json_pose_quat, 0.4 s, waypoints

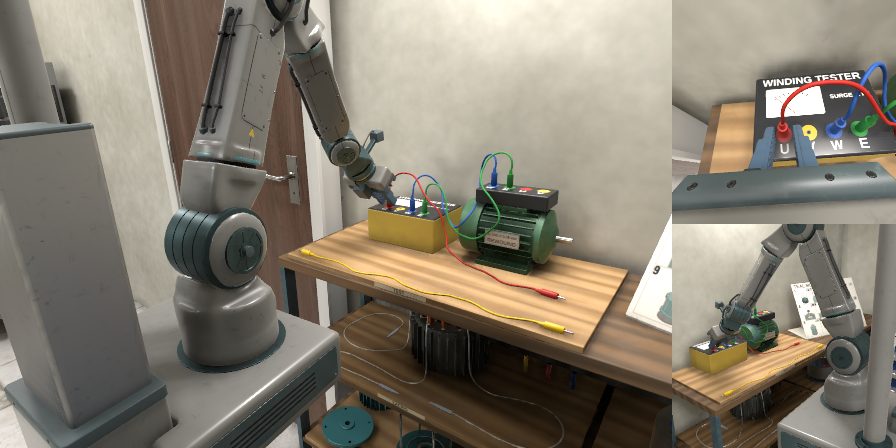R 596 42 119, 71 -6 -70, -8 -100 0, 22. Camera -292 -500 406, 74 59 -31, 61 -79 -6
{"arm": {"position": [0.596, 0.042, 0.119], "rotation": [0.016, 0.922, -0.037, 0.385], "gripper": 0.022}}

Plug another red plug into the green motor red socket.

{"arm": {"position": [0.563, 0.033, 0.149], "rotation": [0.021, 0.926, -0.019, 0.376]}}
